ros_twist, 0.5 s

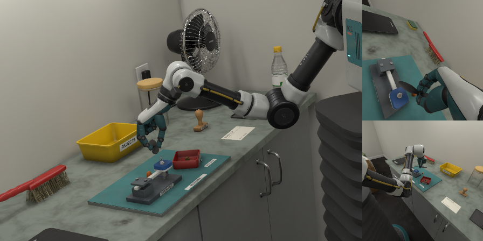R 560 -335 121, 1 4 -100, 99 -14 0, 9, tips 14 35 124, 24 58 125, 7 60 125, -10 43 56, -22 42 51. Base. Camera 709 1344 742, -13 -94 -31, -97 18 -14

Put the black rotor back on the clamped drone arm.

twist: {linear: {x: -0.016, y: 0.073, z: -0.003}, angular: {x: 0.03, y: -0.04, z: 0.55}}
gripper: {position: 0.000}
thumb: {thumb_x: 0.001, thumb_y: -0.001, thumb_z: 0.000}
index: {index_x: 0.000, index_y: -0.002, index_z: 0.000}
middle: {middle_x: 0.001, middle_y: -0.001, middle_z: -0.002}
ring: {ring_x: 0.000, ring_y: 0.000, ring_z: 0.000}
little: {little_x: 0.000, little_y: 0.000, little_z: 0.000}
cmd_vel: {linear: {x: 0.000, y: 0.000}, angular: {z: 0.000}}
